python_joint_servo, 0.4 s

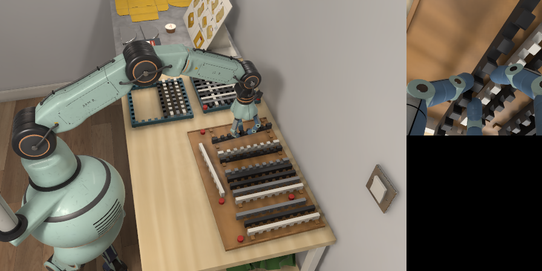R joints 130 63 56 6 65 87, -448 -517 75, 0 -1 -100, -78 63 0, 27, tips 0 -9 145, 23 14 145, -24 14 146. Torso joints 291. Base. Camera -852 399 1073, 37 -59 -72, -85 -53 0
arm.servo_j([2.265, 1.104, 0.984, 0.104, 1.126, 1.510])
arm.gripper.move(0.027)
arm.move_thumb(0.000, -0.009, 0.145)
arm.move_index(0.023, 0.014, 0.145)
arm.move_middle(-0.024, 0.014, 0.146)
torso.move(0.291)
base.move(0.000, 0.000, 0.000)

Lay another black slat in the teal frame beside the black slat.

arm.servo_j([2.156, 0.932, 1.273, 0.114, 1.007, 1.303])
arm.gripper.move(0.012)
arm.move_thumb(0.000, -0.001, 0.141)
arm.move_index(0.020, 0.008, 0.144)
arm.move_middle(-0.021, 0.008, 0.144)
